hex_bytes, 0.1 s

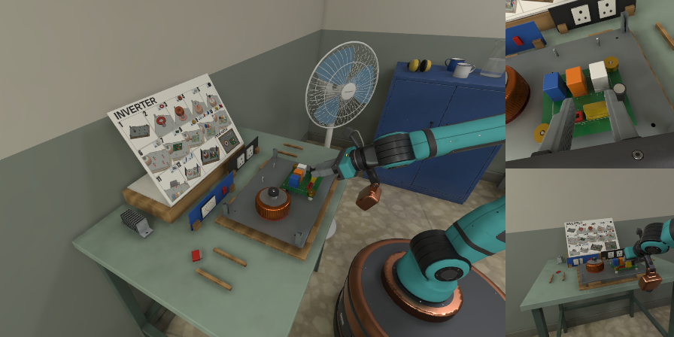R 202 470 650, -72 56 40, 49 0 87, 35. Base. Camera 1385, -1 58 82, 100 1 0

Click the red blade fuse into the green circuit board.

87E7118077A676684DAFE800800800
